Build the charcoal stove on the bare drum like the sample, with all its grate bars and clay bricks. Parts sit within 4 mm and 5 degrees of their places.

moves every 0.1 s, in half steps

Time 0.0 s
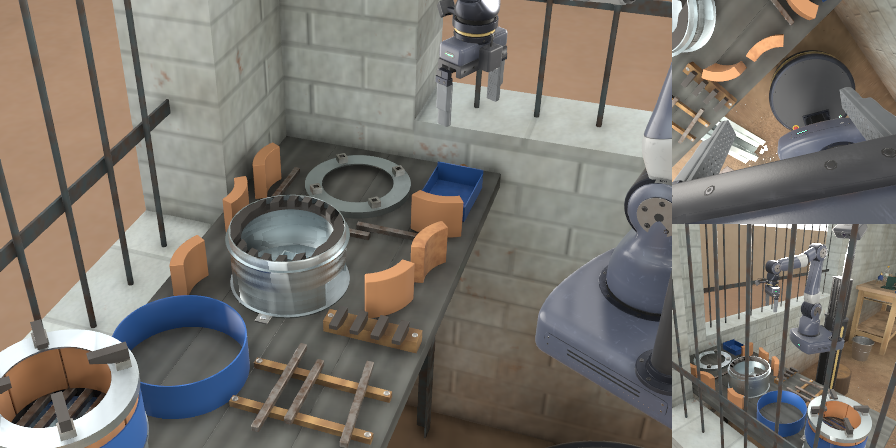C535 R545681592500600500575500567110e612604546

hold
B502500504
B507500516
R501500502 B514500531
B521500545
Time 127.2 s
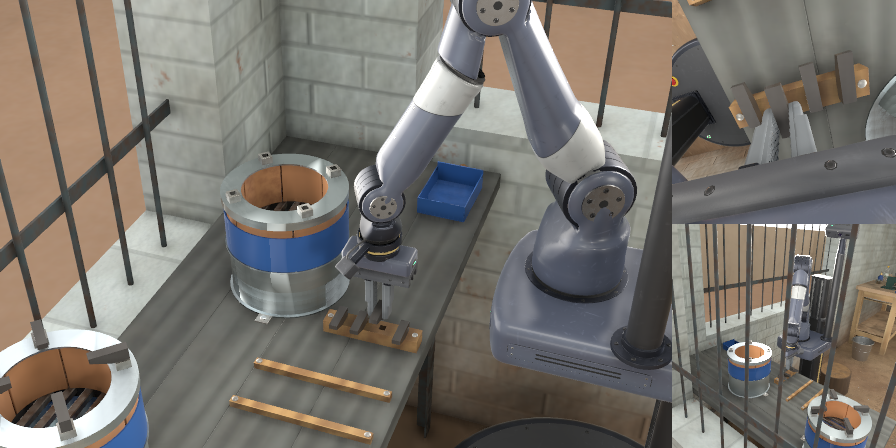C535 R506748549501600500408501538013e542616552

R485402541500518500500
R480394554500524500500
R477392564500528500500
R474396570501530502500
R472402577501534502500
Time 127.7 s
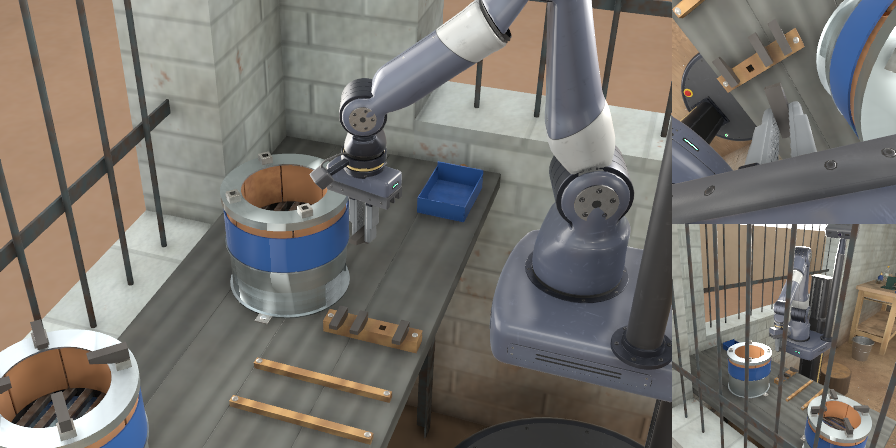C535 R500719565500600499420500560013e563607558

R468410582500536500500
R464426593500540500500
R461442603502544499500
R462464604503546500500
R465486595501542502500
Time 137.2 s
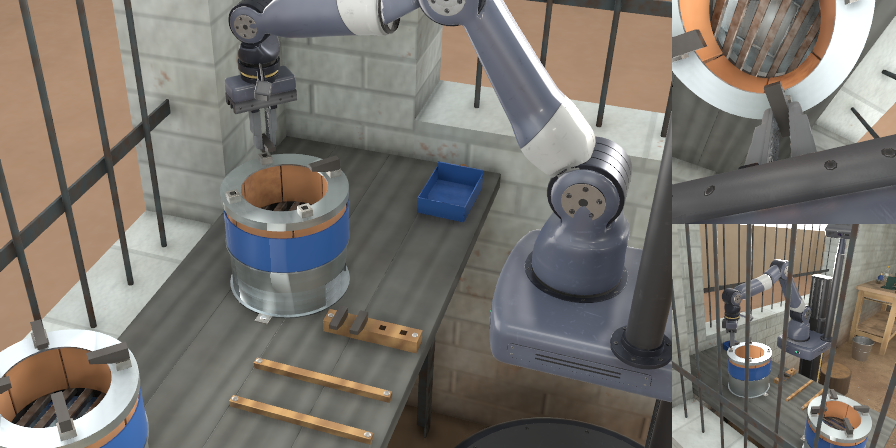C535 R460705610500600500408500460013e535624578

R502498499
hold
hold
hold
R503498498
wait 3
R503498500
R504500502500502500500
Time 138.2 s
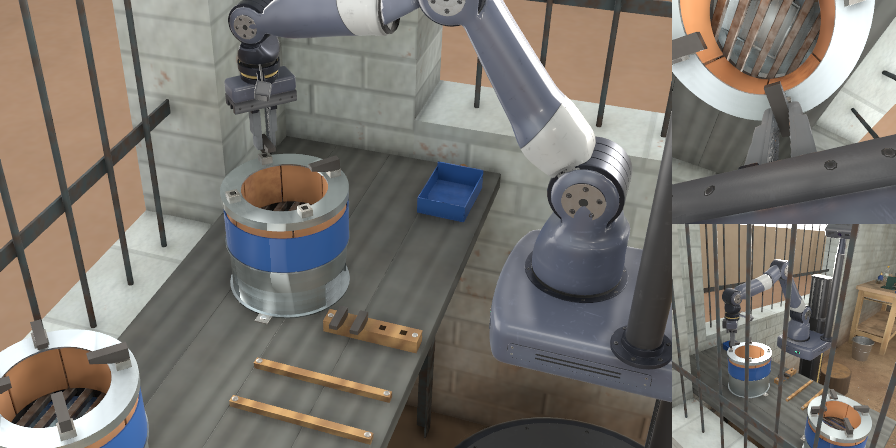C535 R460705609500600500408500460013e535624578

R504504502
R504508502
R503510500
R503510500
R503508500
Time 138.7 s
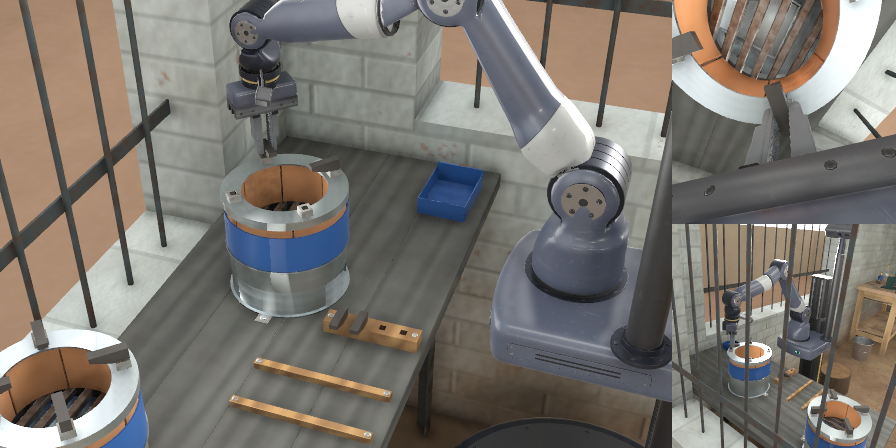C535 R460708610500600500408500461013e534624578

R503510500
R502510499
R502508499
hold
hold
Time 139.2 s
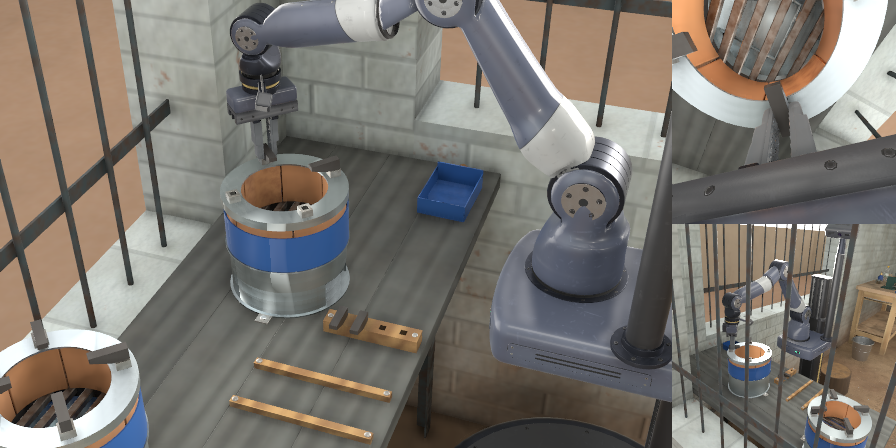C535 R460710610500600500408500461013e534625579

R503498500500500500510
R503498500500500500508
hold
hold
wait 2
R502476499
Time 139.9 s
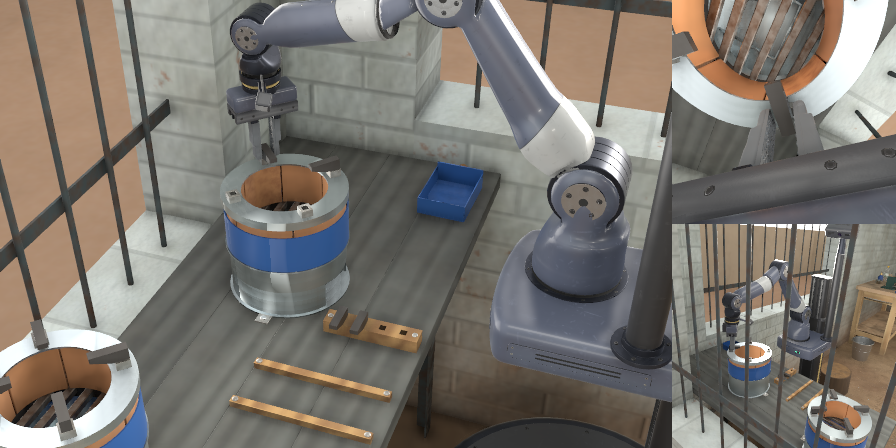C535 R460710610500600500408500461021e534625579

R505456494500504500500
R525456467500514500500
R547464436498526501519
R566478410498534501500
R575490399500540500500
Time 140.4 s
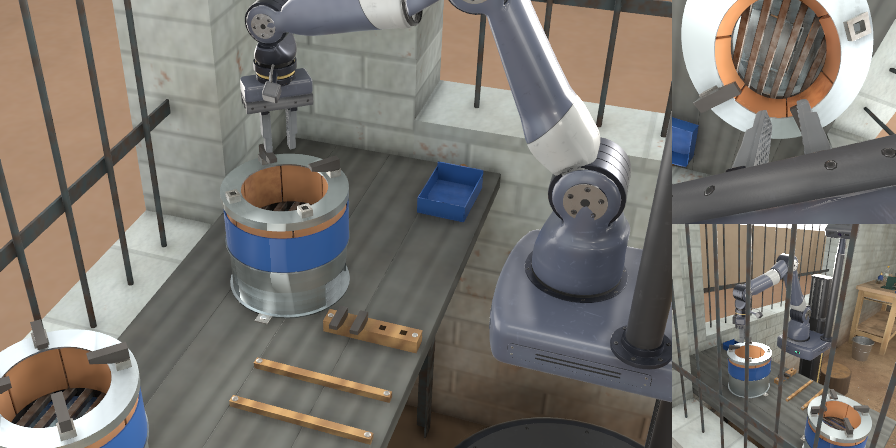C535 R469701597500600500403500478033e545616571

R575504396500542500500
R575514396500542500500
R575526396499542498500
R574536397499542498500
R566556407500538500500
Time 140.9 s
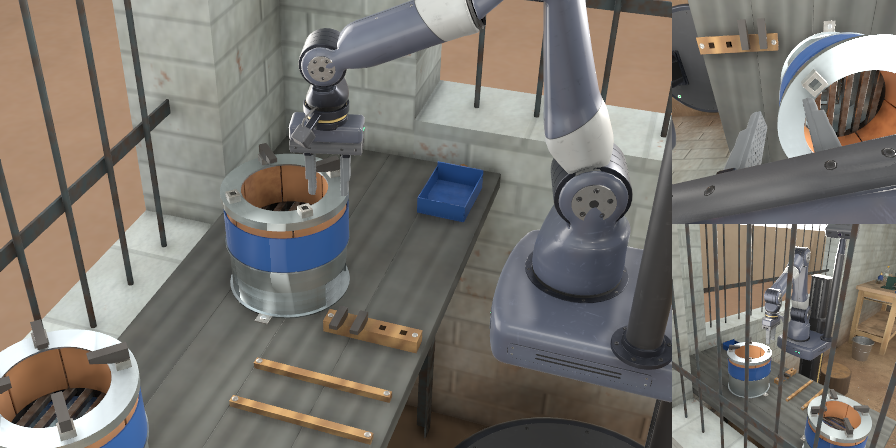C535 R489706568500600500402500518040e562607559

R559574421498532501500
R544596441497524500500
R531612461499516498500
R516612478500510500500
R507602493
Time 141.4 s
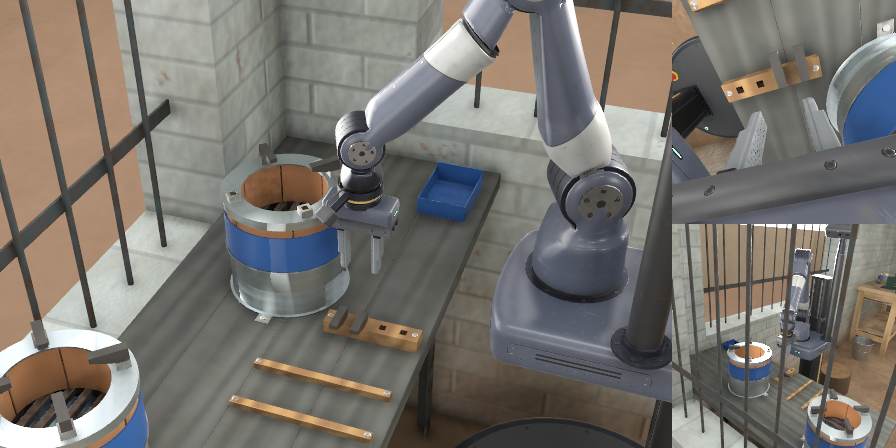C535 R499733553500600501407500538040e553610555

R503576500
R501550502
R503522500
hold
R501498502
